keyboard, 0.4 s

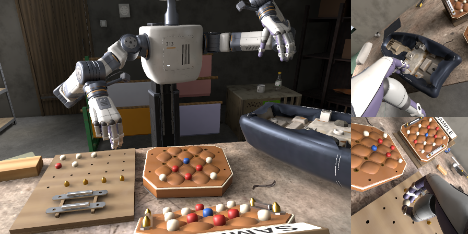R -190 334 663, 0 100 0, 53 0 -85, 12, tips 15 32 124, 24 59 126, 6 59 126, -10 41 61, -21 40 55. L 344 126 912, 0 100 0, -38 0 92, 96, tips 15 12 123, 21 -106 124, 4 -106 125, -13 -107 122, -28 -104 102. Base. Camera 436, -1 36 93, 100 2 0

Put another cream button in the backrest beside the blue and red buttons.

R> d89 f6 s15 x12
